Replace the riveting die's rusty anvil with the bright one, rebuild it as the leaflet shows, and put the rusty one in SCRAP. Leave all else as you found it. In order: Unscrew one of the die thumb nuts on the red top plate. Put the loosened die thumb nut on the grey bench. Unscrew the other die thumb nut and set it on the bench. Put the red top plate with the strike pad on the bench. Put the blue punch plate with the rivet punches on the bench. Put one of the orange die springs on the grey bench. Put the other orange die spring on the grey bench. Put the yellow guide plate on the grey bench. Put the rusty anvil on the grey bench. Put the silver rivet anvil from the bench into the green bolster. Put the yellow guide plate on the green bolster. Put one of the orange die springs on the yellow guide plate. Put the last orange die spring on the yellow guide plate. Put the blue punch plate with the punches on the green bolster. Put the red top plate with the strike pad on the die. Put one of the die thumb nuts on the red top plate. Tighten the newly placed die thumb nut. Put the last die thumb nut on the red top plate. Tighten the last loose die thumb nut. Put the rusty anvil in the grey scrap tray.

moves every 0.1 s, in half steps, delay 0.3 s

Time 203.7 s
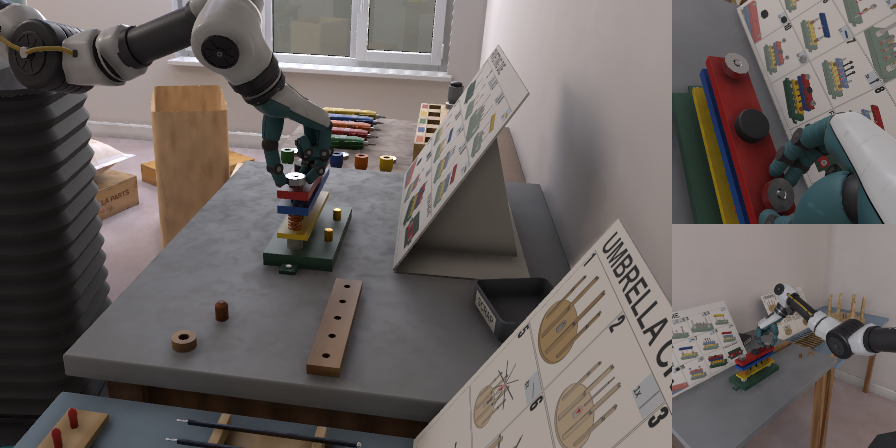C523 R487575468500600500581500558023t515527624i524565625m506566626r490541566l479539559e401540490

Rt503524491i498490496m499489495r500500497l501501497
Rt503525491i498488496m500486495r500500497l501501497
Rt503527490i498486496m500485495
Rt503528489m500485494r500500497l500500498
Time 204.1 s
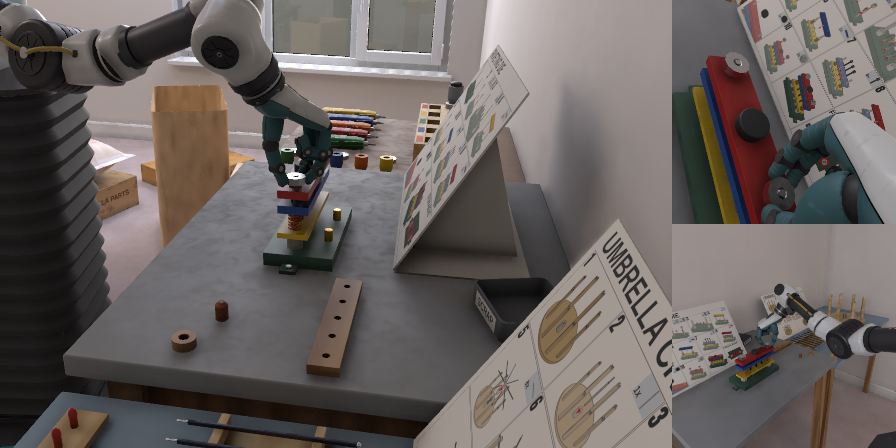C523 R487575468500600500581500558019t515530623i524564624m506565624r490541563l479539557e401540490

Rl500500498
R498494503500518500500t504529489r500501497l500500498
R498496503500548500500
R496496502498572499500r500501498l500501498
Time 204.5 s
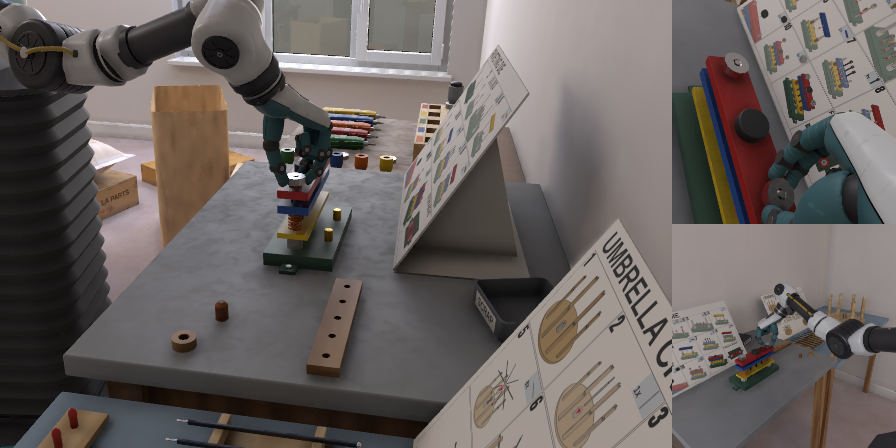C523 R487575468500600500581500558019t515529624i523563625m506564625r490541560l479540554e401540490

R496496502498582499500
R499496502500584500500
R498496499500584500500t506528489i498490496m498483493r500501499l500501499
R498496496500586500500
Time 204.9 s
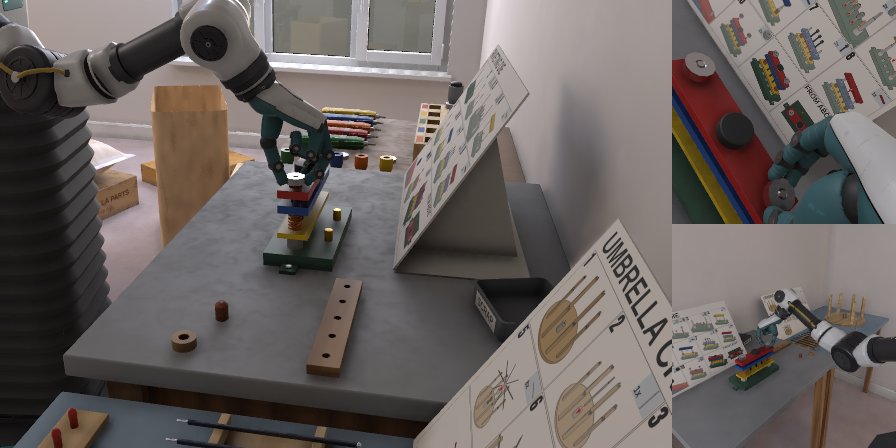C523 R487575468500600500597500524019t512530624i523562625m507565625r490542557l478541552e396549490

R498496496499586502500t509527489
R495496496499586502500
R497496500500490500500
Rt512527489i499493498m499480491
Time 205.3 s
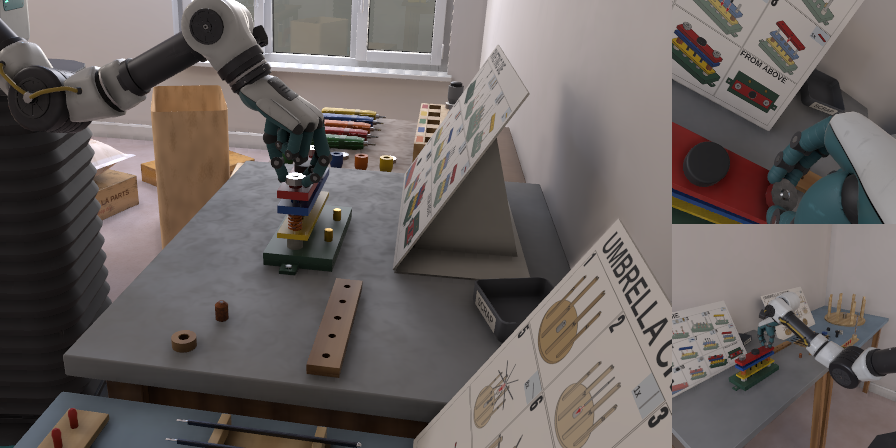C523 R487575469501600501594500465017t510531623i523560624m506566626r490543556l478542551e394558498

hold
hold
Rt505526490i498491497m500482492
R499496504500500500500
